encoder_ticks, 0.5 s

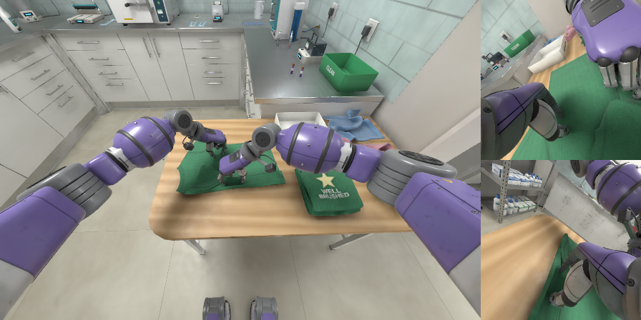R joints 84 27 -81 88 88 -54 -44, 455 29 821, 0 0 -100, -9 100 0, 30, tips 15 16 125, 15 78 126, 6 44 74, -10 40 66. L joints 76 29 -58 69 78 -56 -39, 587 89 816, 1 0 -100, -45 89 -1, 7, tips 15 -31 124, 15 -62 126, 6 -43 74, -10 -40 66. Torso joints 442. Base. Head 0 52. Camera 157 0 1319, 62 0 -78, 0 -100 0
3006,2355,1123,3045,3051,1432,1543,30,15,16,125,15,78,126,6,44,74,-10,40,66,2917,2373,1385,2830,2932,1409,1605,7,15,-31,124,15,-62,126,6,-43,74,-10,-40,66,442,0,0,2048,2047,2636

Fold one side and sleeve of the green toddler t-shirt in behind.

3003,2356,1122,3047,3049,1434,1543,30,15,16,125,15,78,125,6,44,74,-10,40,66,2915,2371,1384,2826,2931,1409,1602,8,15,-31,124,14,-64,126,6,-43,75,-10,-40,66,442,0,0,2048,2047,2636
